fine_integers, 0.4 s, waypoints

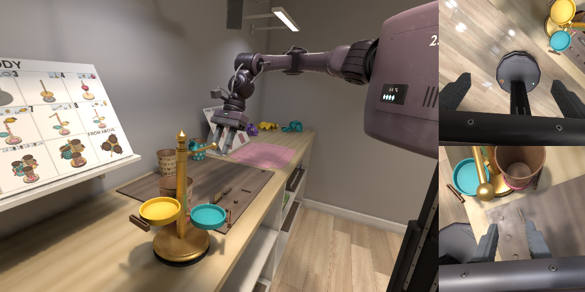R 471 -261 232, 33 29 -90, 63 -77 -1, 37. L 499 116 520, 0 0 -100, 0 -100 0, 110. Base. Camera 557 398 443, -12 -95 -29, -99 12 4
47066,-26141,23215,-27425,-9764,-6226,3673,49940,11625,52038,-31395,1,37,11000,0,0,0

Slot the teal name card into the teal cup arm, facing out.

48167,-28688,13952,-25463,-12331,-6835,3673,49844,11659,52086,-31408,0,10,11000,-1,24,-1
